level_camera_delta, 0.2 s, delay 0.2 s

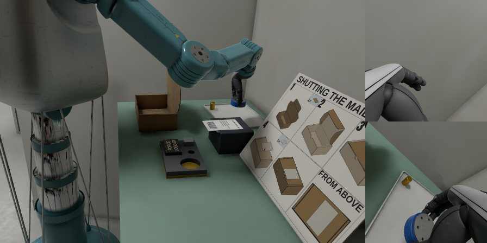R 222 377 1075, 11 99 -1, 0 1 100, 49, tips 15 15 124, 21 79 125, 4 79 125. L -387 248 1325, 95 -18 -27, -25 11 -96, 96, tips 15 12 123, 21 -106 124, 4 -106 125. Base. Camera 476, 2 40 92, 100 -4 0

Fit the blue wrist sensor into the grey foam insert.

R473445426498504504485t501520497i499487498m500494499 L500500500 B500500500
